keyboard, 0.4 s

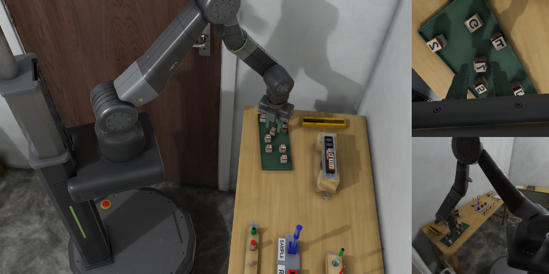R 233 1230 1018, 4 100 1, 87 -3 -49, 31. Base. Camera 1274, 0 78 62, 100 1 0

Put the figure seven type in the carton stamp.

> d1 f15 w1 j2 x31
